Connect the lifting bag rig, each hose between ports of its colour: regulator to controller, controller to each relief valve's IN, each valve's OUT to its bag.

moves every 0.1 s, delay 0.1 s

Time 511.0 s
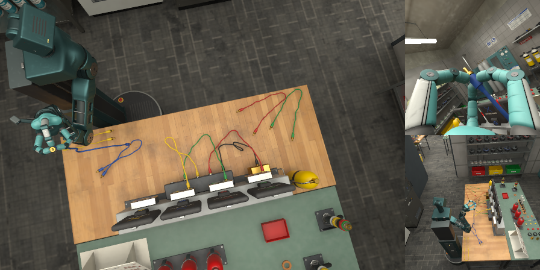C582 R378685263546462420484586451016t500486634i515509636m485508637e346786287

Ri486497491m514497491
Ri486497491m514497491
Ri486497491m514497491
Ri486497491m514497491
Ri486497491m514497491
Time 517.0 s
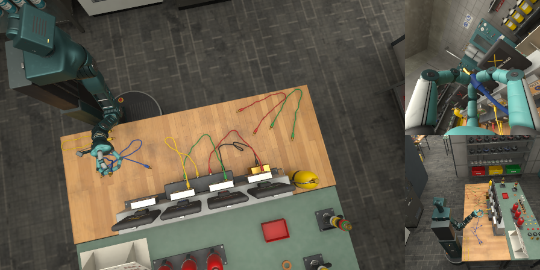C582 R400753243543491410501600490015t500487633i515508636m485508637e367828333

R519553521509497500500i482496488m518496488
R520553521509497499500i482496488m518496488
R521552521509497499500i483496488m518496488
R519544515507498499500i483496488m518496487
R516532506504499499500i482496488m518496487
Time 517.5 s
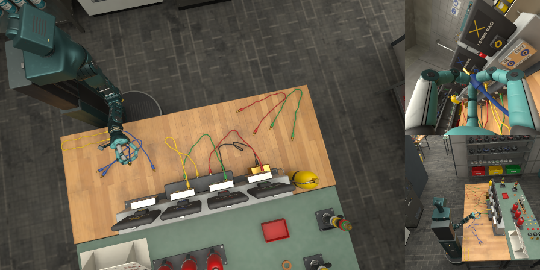C582 R411783255547505412502600506015t500487633i515508636m485508637e363834358

R514525501504500499500i482496488m518496488
R514524500504500499500t500499502i482496488m518496488
R517531497505501499500i482496488m518496488
R522543489507502500500i482497488m518496488
R526551483509503502500t500500501i482496488m518496487
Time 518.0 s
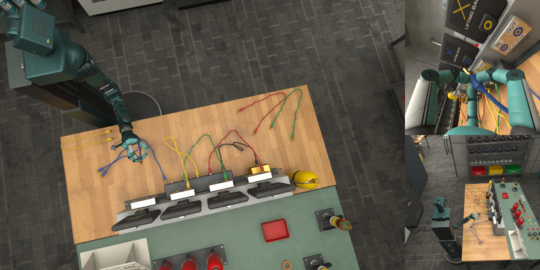C582 R420799256548510413504599514015t500486634i515508637m485508637e361834362

R527555480509503503500i482496488m518496488
R526556479509504504500i482496488m518496488
R525556479509505504500i482496488m518496488
R526556480510505505500i482496488m518496488
R527556481510506507500i482496488m518496488
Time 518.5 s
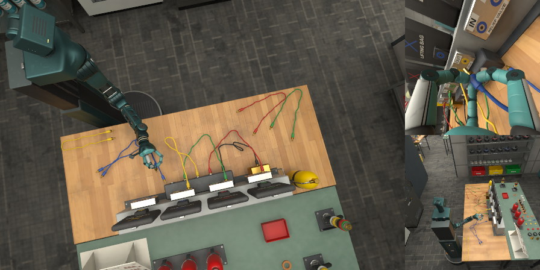C582 R434829246540527412501596529015t500486634i515508637m485508637e369833353

R527554481510507509500i482496488m518496488
R528551482510507510500i482496488m518496488
R526542485509507509500i482496488m518496488
R519528490507506507500i482496488m518496488
R511515494504504505500i482496488m518496487
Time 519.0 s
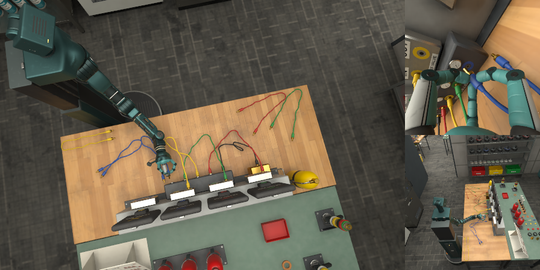C582 R448857236524546414492589545015t500486634i515508637m485508637e388826337

R504506498i482496488m518496487
R500501500501500501500i482496488m518496488
Ri483497488m518496488
Ri483497488m518496488
Ri483497488m518496488
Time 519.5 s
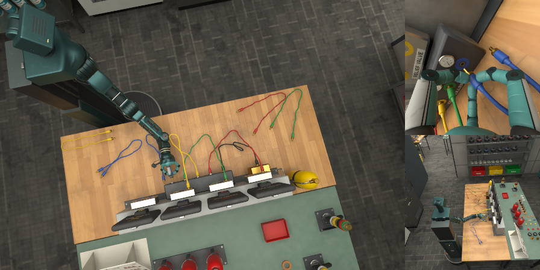C582 R451861235519550415489587549015t500486634i514508636m485508636e393822333

Ri483497488m518496488
Ri483497488m518496488
R500500499i483497488m518496488
R501500495i483497488m518496488
R501500491i483497488m518496488
R501500492t500501500i483497488m518496488
R501500494i483497489m518496488
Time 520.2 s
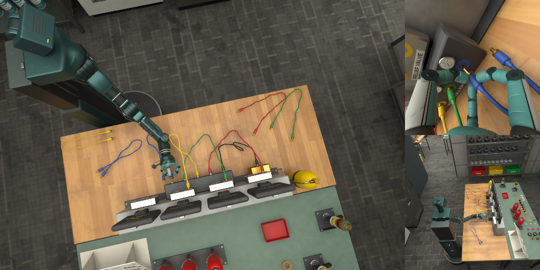C582 R451861233519550416489587549015t500486634i514508636m485508636e395821331

R501500496i483497489m518496488
R501499496i483497489m518496488
R501497497499501500500i483497489m518496488
R501496498499502500500i483497489m518496488
R501495499i483497489m518496488
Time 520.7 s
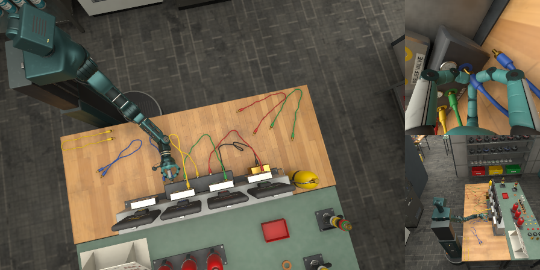C582 R452861230518550415489587549015t500486634i514508636m485508636e397819329

R501494498498501500500i483497489m518496488
R501496498497500499500t500504496i486492490m514492490
R501497498
hold
R500498498499500500500t500501500
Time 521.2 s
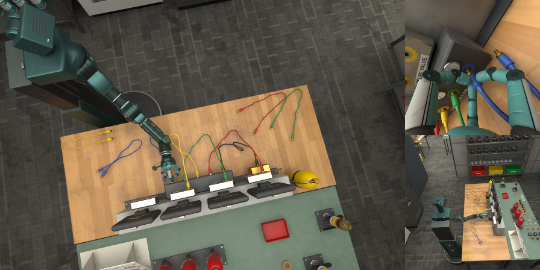C582 R452859230517548414490588547013t500489631i514508636m485508636e398818328

hold
hold
R500497500t500502499i484491487m517491487
R500496500t500503498i482490485m518490485
R500497499
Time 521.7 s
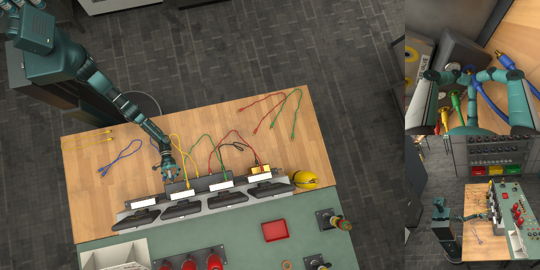C582 R452859230517547413490588546012t500490632i514508636m485508636e397818329

R501498497i482490486m518490486
R501499496
R501498494i482490485m518490485
R501498493m519490485
R501499494
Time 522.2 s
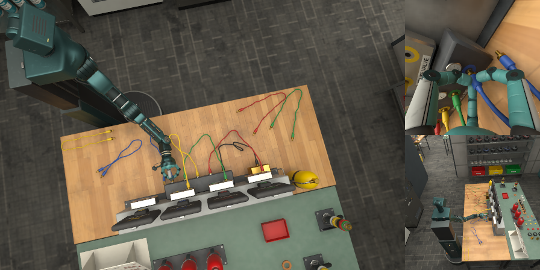C582 R452859229517547413490588546012t500490631i514508636m485508636e398818328

Rt500502499
Rt500503500i481489484m520489484
Rt500503499i480489483m520489483
Ri480489483m520489483
Ri480489483m520489483
Ri480489483m520489483
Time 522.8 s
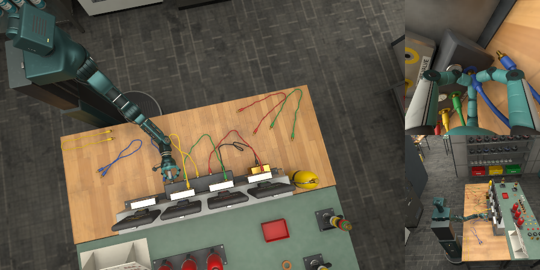C582 R452859228517547414490588546012t500490631i515508636m485508636e398817327

Rt500502499i484492488m516492488
R500499499t500501500i494497497m506497497
R500500501t500499500i500500501m500500501
R500500501t500498500i501501500m499501500
R500500501t500497500i502501500m498501500
R499501505t500497500i502501499m498501499
R498502510t500493501i504503499m495503499
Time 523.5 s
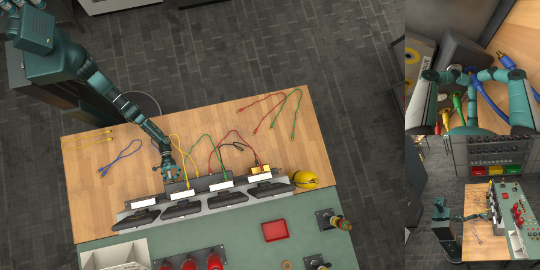C582 R452859229517547413490588546017t500488631i517510637m483510637e398817327

R497502512500499499500t500491503i505503499
R497500511t500492504i503502500m497502500
R498500507t500494504
hold
hold
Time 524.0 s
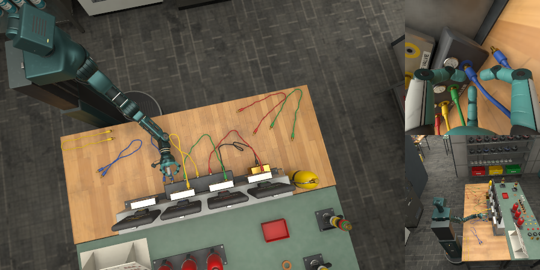C582 R451859234519547413491588546030t500478635i521512636m479512636e394822333

Rt500499501
Rt500503501i498499500m502499500
Rt500505500i496498500m504498500
Rt500505500i496497500
Rt500504500i496497500m504498500
Rt500503500i496497500m504498500
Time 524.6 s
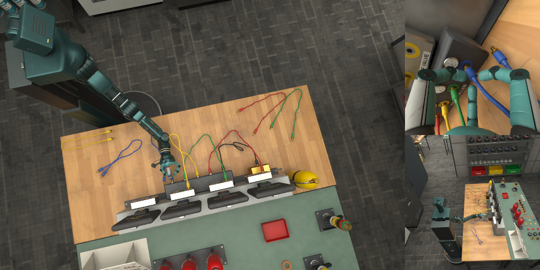C582 R451859234519547413491589546024t500481636i518510637m482510636e394821333

Rt500503500i496497500m504498500
R500500500t500503500i496497500m504498500
Rt500504500i496497500m504498500
Rt500504500i496497500m504498500
Rt500504500i495497500m504497500
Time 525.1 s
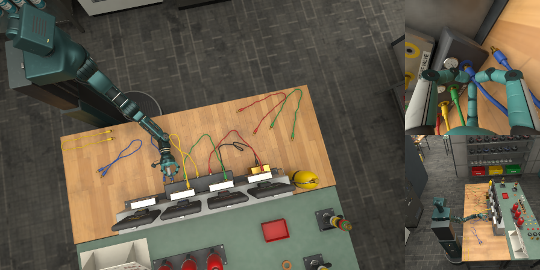C582 R451859234519547413491589546012t500486637i512507637m487507636e394821333

Rt500504500i495497500m504497500
Rt500499500i499500500m505497500
Rt500504497i494496495m506497495
R501500496i493496495
R501500493t500504498
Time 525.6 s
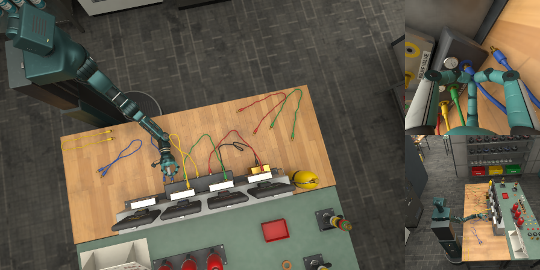C582 R451859234519547413491589546006t500489636i510506638m490506638e394822333

R502501491m505497496
R503501489
R503502487
R503502485
R502503488
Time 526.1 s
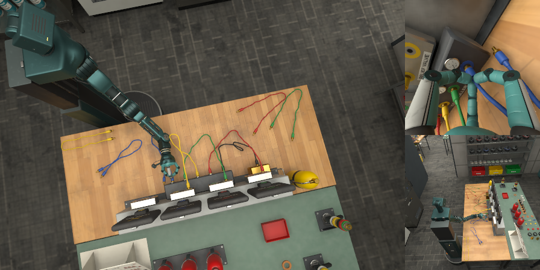C582 R452859232519546413491589545006t500489635i510506636m490506636e396819330

R502503488
hold
hold
R501502494
R500500499500500500500
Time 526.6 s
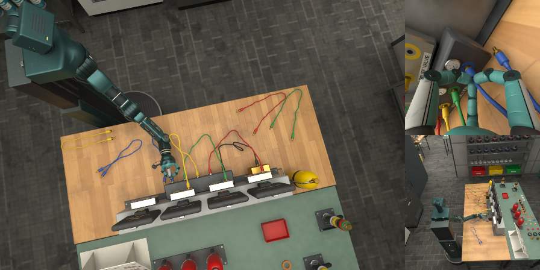C582 R452859232519546413491589545006t500489634i510506635m490506635e397819329

R501501501
R500501501
Rm505497497
hold
R501501500
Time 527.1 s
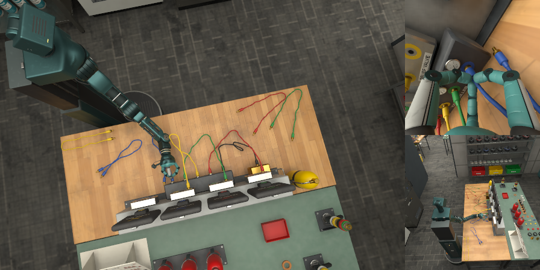C582 R452859232518545413491589545005t500489636i510506637m490506637e396820331

hold
hold
R501501499i494497497m505497497
Rt500497503i501501503m498501503
Rt500479513i517510512m483510512
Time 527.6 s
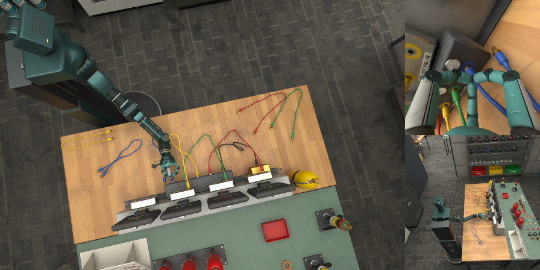C582 R452859232518546413491589545005t500489636i510506637m490506637e396820331

Rt500467515i528516514m472516514
Rt500471511i531518514m472516512
Ri523513507
Ri509505502
R499499501i501501500m498501500
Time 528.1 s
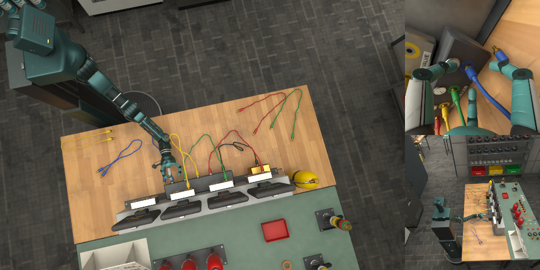C582 R452859232519546413491589545072t500459652i541523653m461523652e396820331

Rt500494501
Rt500494501
hold
Rt500494501
hold
R499498502t500494501
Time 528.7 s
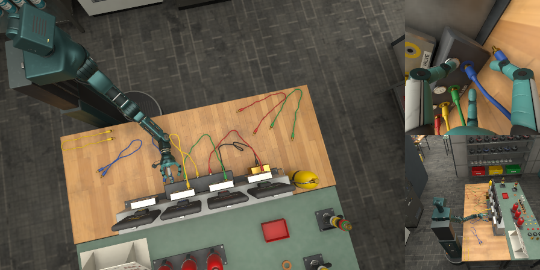C582 R452859233519546413491589545074t500456652i540523652m460523652e396820331

R498494506t500493501
R496488516
R494482526t500501500
R493480531499495499500t500504499
R492481529499490499500
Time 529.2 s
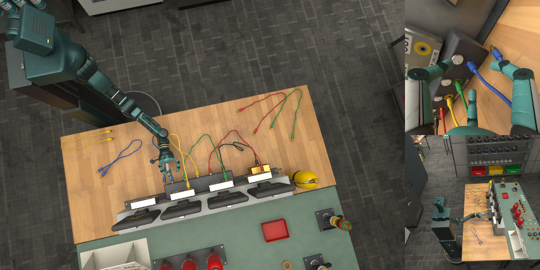C582 R450853241519546413491589545078t500450653i540523652m460523652e389826339

R490488522499484500500
R489495515500480501500t500501500
R486501511503481503500
R485502509505483504500
R488503505505488504500
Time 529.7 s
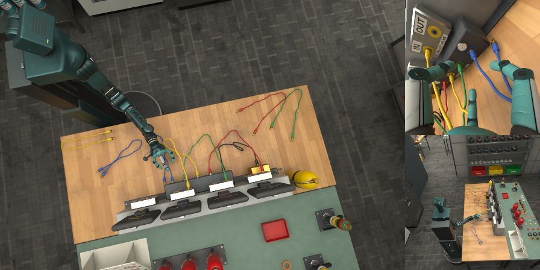C582 R444849251544549424475587542076t500454652i540523652m460523652e372833351

R493502502504493503500
R497498501503495502500
R496499500504496503500
R494502499504496504500
R494501499505496504500
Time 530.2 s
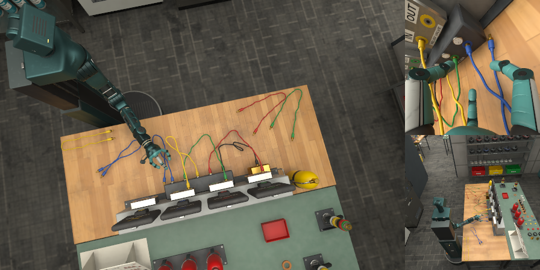C582 R441850252550557435464582544076t500454652i540523652m460523652e368833353

R492501497509494508500
R490502495514492512500
R491503493517493515500
R493503493519495517500
R495503494520496519500
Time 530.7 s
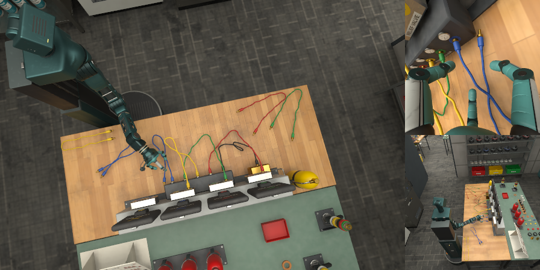C582 R436852251543579455444562555076t500454652i540523652m460523652e371832345

R497502495520497520500
R500501495520498520500
R502501495520499520500
R503500495519499521500
R503498495518499520500
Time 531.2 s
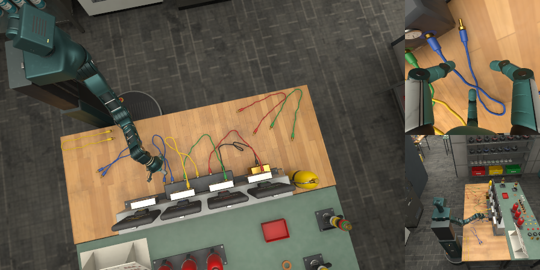C582 R434854248510599491427514567076t500454652i540523652m460523652e383821323

R501497496515499515500
R500497498510499510500
R499498500505500505500
hold
R500500501500500500500
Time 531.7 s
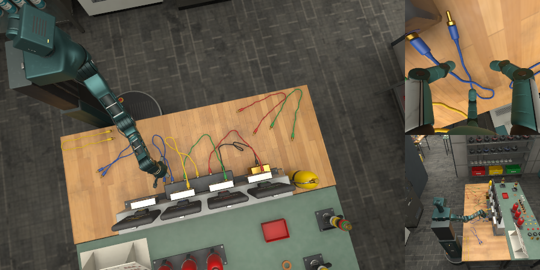C582 R434852248489599511427484566076t500454652i540523652m460523652e394806308

hold
R500503500500500499500
R498515502501500493500
R496526504502500488500
R497526503502500491500
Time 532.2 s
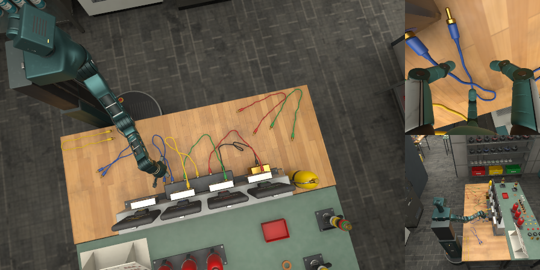C582 R434857248495599512426488566076t500454652i540523652m460523652e393808309

R499520501
R501516500
R501514500
R500508500
R497504501
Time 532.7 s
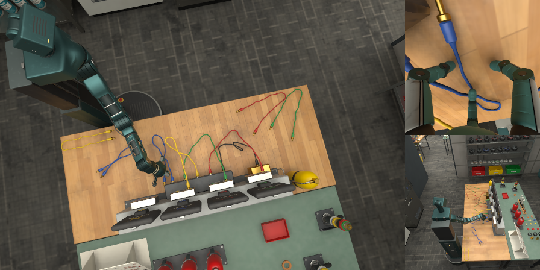C582 R434867249500599513425491566076t500454652i540523652m460523652e389811311

R487502500
R478500499
R474500499
R474500499
R474500499
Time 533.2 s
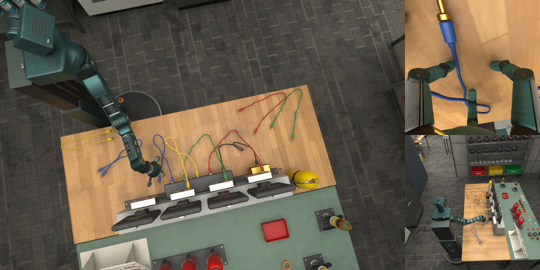C582 R424867248501599513425492566076t500454652i540523652m460523652e385814312

R475500499
R477500501
R478500503
R479500504
R480500504
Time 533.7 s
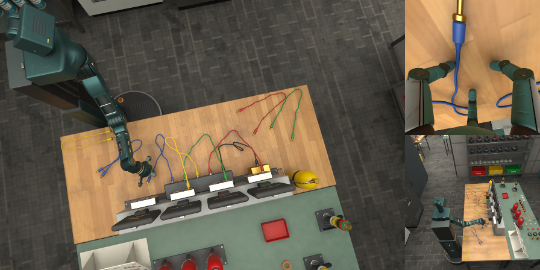C582 R412867249501599513425492566076t500454652i540523652m460523652e378817315

R480500503
R480500503
R479500504
R483500503
R496499501
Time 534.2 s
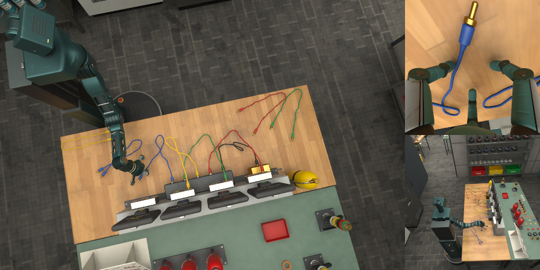C582 R400867251501599513425492566076t500453652i540523652m460523652e372820318

R508495499
R511486498
R507480499
R503486499
R501495500
